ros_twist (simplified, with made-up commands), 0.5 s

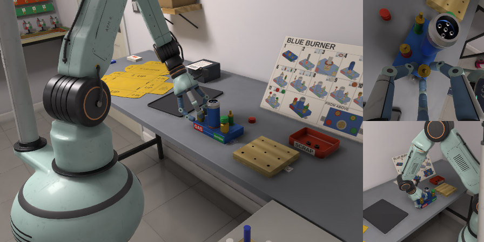R 379 -43 916, -4 -54 -84, -98 20 -9, 36, tips 0 -22 146, 19 11 147, -30 15 147. Base. Camera -367 -664 1404, 64 61 -46, 65 -75 -9

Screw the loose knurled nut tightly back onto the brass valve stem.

twist: {linear: {x: 0.002, y: -0.001, z: -0.001}, angular: {x: -0.07, y: -0.99, z: -1.51}}
gripper: {position: 0.016}
thumb: {thumb_x: 0.000, thumb_y: 0.011, thumb_z: -0.005}
index: {index_x: -0.022, index_y: -0.013, index_z: -0.008}
middle: {middle_x: 0.016, middle_y: -0.009, middle_z: -0.006}
cmd_vel: {linear: {x: 0.000, y: 0.000}, angular: {z: 0.000}}
